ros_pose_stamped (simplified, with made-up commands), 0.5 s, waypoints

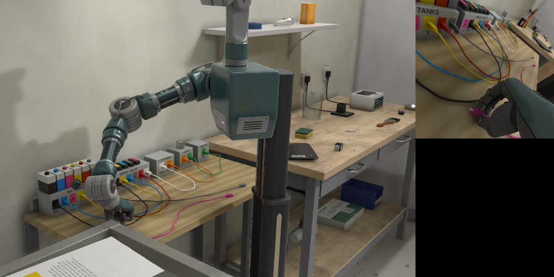R 453 17 15, 5 -9 -99, -66 -75 4, 4, tips 15 37 124, 25 56 126, 6 55 125, -10 40 62, -21 39 56. Base. Camera 602 1445 746, -29 -91 -29, -95 30 2
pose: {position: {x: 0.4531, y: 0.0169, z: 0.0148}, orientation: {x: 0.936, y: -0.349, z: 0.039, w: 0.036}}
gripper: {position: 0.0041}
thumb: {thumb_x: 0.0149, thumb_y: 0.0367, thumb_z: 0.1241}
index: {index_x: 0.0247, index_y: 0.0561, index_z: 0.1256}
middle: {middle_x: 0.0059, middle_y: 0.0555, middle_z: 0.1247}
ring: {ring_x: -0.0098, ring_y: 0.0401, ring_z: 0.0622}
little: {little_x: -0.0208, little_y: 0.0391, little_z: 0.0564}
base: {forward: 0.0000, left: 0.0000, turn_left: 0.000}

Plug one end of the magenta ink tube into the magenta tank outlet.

pose: {position: {x: 0.4533, y: 0.0169, z: 0.0214}, orientation: {x: 0.936, y: -0.348, z: 0.039, w: 0.036}}
gripper: {position: 0.0000}
thumb: {thumb_x: 0.0190, thumb_y: 0.0660, thumb_z: 0.1106}
index: {index_x: 0.0207, index_y: 0.0404, index_z: 0.1187}
middle: {middle_x: 0.0052, middle_y: 0.0430, middle_z: 0.1182}
ring: {ring_x: -0.0097, ring_y: 0.0410, ring_z: 0.0578}
little: {little_x: -0.0206, little_y: 0.0391, little_z: 0.0530}
base: {forward: 0.0001, left: -0.0001, turn_left: 0.000}
